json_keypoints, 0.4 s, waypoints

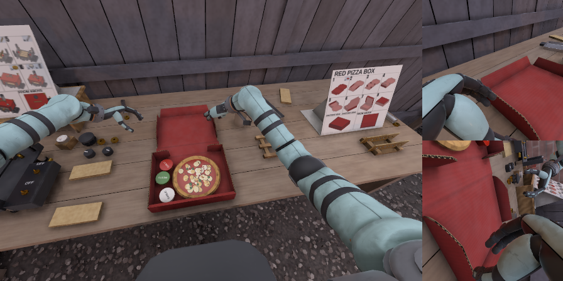R 641 -104 81, 54 2 -84, -3 100 0, 30, tips 13 18 104, 18 60 105, 3 61 105. L 620 218 105, -23 -63 -74, -95 31 3, 60, tips 13 -3 104, 18 -75 105, 3 -75 105. Base. Head -8 44. Camera 135 -10 553, 62 -10 -77, -14 -99 2
{"right": {"points": [576.3, -106.4, 182.4, 641.5, -129.0, 81.1, 640.1, -79.3, 81.3], "thumb": [12.8, 18.3, 104.2], "index": [17.9, 60.2, 105.1], "middle": [3.2, 61.0, 105.1]}, "left": {"points": [648.0, 294.1, 193.9, 582.1, 230.8, 106.5, 657.7, 205.9, 103.9], "thumb": [12.6, -3.0, 104.5], "index": [17.6, -75.5, 105.5], "middle": [3.2, -75.1, 105.3]}, "base": [0.0, 0.0, 0.000], "head": [-0.138, 0.769]}

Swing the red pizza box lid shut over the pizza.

{"right": {"points": [597.4, -106.3, 133.0, 667.0, -129.2, 34.8, 665.5, -79.1, 34.8], "thumb": [12.8, 17.7, 104.2], "index": [17.8, 60.3, 105.0], "middle": [3.2, 60.6, 105.9]}, "left": {"points": [651.0, 298.4, 185.7, 584.4, 230.8, 102.1, 660.2, 206.5, 99.4], "thumb": [12.6, -2.7, 104.5], "index": [17.6, -75.7, 105.5], "middle": [3.2, -75.3, 105.3]}}
